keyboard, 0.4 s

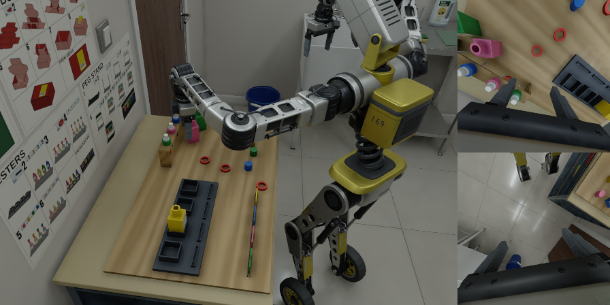R 373 604 1388, 0 100 0, -82 0 -57, 110. L -128 731 998, 0 100 0, 25 0 -97, 70. Base. Camera 899, 1 64 77, 100 -2 0

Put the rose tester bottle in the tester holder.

L> d1 f19 w103 q6
